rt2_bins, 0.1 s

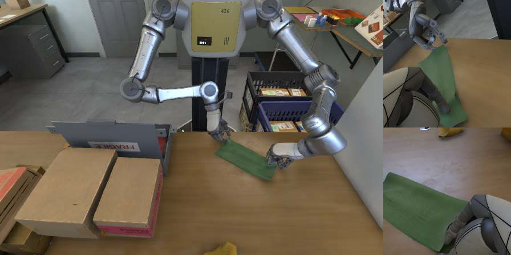R 468 67 22, -5 59 -81, 87 -37 -32, 7, tips 16 34 134, 17 67 135, 7 47 80, -11 43 71. L 612 252 18, 1 3 -100, 40 91 3, 16, tips 15 -28 134, 16 -74 136, 7 -47 80, -11 -43 71. Base. Camera 1099 -71 682, -72 -3 -69, -3 100 -1

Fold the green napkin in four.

0 127 126 128 128 128 128 238 128 128 128 128 128 128 128 128 128 128 128 128 128 128 130 128 128 128 213 128 128 128 128 128 128 128 128 128 128 128 128 128 128 128
